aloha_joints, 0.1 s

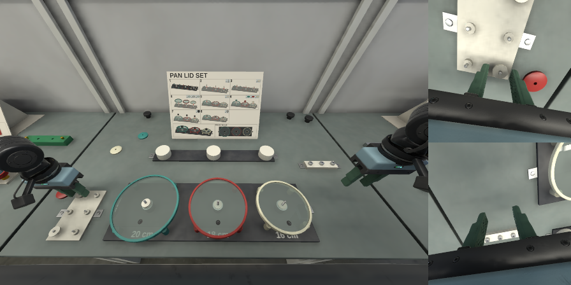R joints 107 83 -80 122 -89 94 -140, 382 -406 126, -1 0 -100, 1 100 0, 44. L joints 86 84 -75 113 83 -80 28, 393 460 30, 0 0 -100, 1 100 0, 37. Torso joints 434. Base. Head 0 46. Camera 180 0 496, 70 0 -72, 0 -100 0
[1.507, 1.469, -1.310, 1.968, 1.447, -1.394, 0.495, 0.33, 1.869, 1.443, -1.397, 2.134, -1.546, 1.634, -2.442, 0.40, 0.434, 0.000, 0.000, 0.000, -0.001, 0.802]

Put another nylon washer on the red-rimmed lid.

[1.502, 1.468, -1.312, 1.966, 1.443, -1.388, 0.496, 0.33, 1.869, 1.443, -1.397, 2.134, -1.546, 1.634, -2.442, 0.40, 0.434, 0.000, 0.000, 0.000, -0.001, 0.801]
